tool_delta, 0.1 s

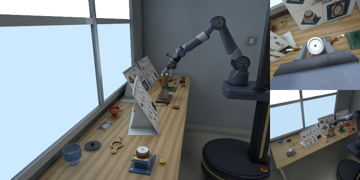R 233 406 1655, -56 81 17, 28 0 96, 55. Base. Camera 1420, -1 31 95, 100 4 0

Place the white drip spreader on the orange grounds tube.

R499500505500500500490 B500500500
